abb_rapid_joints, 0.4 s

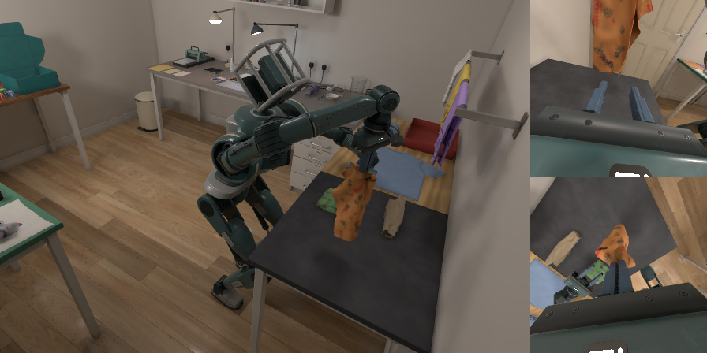R joints 135 26 -106 70 -54 108 69, 474 -166 1120, 1 0 -100, -43 -90 -1, 3. L joints 59 43 -61 108 129 -41 -58, 433 -11 929, -1 -98 -17, -100 1 0, 40. Torso joints 249. Base. Camera 579 -985 1592, -38 73 -57, 86 50 6
T_ROB_R: MoveAbsJ [135.0,26.2,-106.4,69.6,-54.1,107.8,68.9], vmax, fine, tool0;
T_ROB_R: g_MoveTo 3.0;
T_ROB_L: MoveAbsJ [58.5,43.3,-60.9,107.6,128.6,-40.9,-57.6], vmax, fine, tool0;
T_ROB_L: g_MoveTo 39.9;
Set_torso [248.6];
Set_base [0.0,0.0,0.0];

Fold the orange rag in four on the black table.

T_ROB_R: g_MoveTo 5.0;
T_ROB_L: MoveAbsJ [59.6,40.7,-62.8,107.7,125.7,-38.5,-55.0], vmax, fine, tool0;
T_ROB_L: g_MoveTo 35.9;
Set_base [-0.1,-0.1,0.0];
